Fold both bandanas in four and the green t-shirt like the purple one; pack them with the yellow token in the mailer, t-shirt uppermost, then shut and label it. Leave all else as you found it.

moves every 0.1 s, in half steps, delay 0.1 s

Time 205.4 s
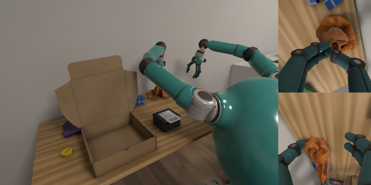C523 R591600554468594510532520407079t500451646i512548647m488548647e672562513 L523595534491598517498483599000t500508643i512501644m488499645e503554456

R520490482490496510500 L520438482514492504500e501464477
R518490483490494510500 L520438482514494504500e501464477
R518490483489494509500 L518438483512492505500
R516490484489496509500 L518438483512492505500
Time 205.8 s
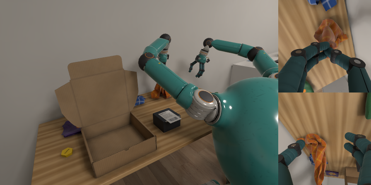C523 R595597550461592502534516407079t500451646i512548647m488548647e679562512 L527581530487596526493473596000t500508643i512501644m488499645e502546451

R516494487490496510500 L520438482512492505500
R513492486490496510500 L517436481512492505500
R513492486490496510500 L515438482512494505500
R510492485491494509500 L515440482514494504500
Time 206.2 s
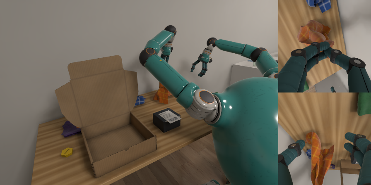C523 R598595546455589493535511407079t500451646i512548647m488548647e684563511 L530567526482592534488464593000t500507643i512501644m488499645e504540448

R509496488491496509500 L514440483514494504500
R509494488491496509500 L513440482514494504500
R509494488493496508500 L513440482515496506500
R507494487493496508500 L511440483516496505500e511472478
